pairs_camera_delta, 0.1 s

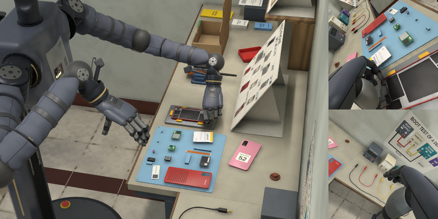R -107 68 1511, 4 79 61, 97 12 -21, 96, tips 15 -12 123, 21 106 124, 4 106 125, -13 107 122, -28 104 102. L 168 39 2102, 4 79 61, 15 -61 78, 5, tips 17 -33 106, 18 -62 108, 6 -44 72, -10 -41 64, -22 -40 57. Base. Camera 1339, -4 -79 -61

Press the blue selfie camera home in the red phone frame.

R: position x=+0 y=+0 z=+0 | L: position x=+0 y=-4 z=-1 grip=-1 thumb thumb_x=+0 thumb_y=+0 thumb_z=+0 index index_x=+0 index_y=+1 index_z=+1 middle middle_x=+0 middle_y=+0 middle_z=+2 ring ring_x=+0 ring_y=+0 ring_z=+1 little little_x=+0 little_y=+0 little_z=+2
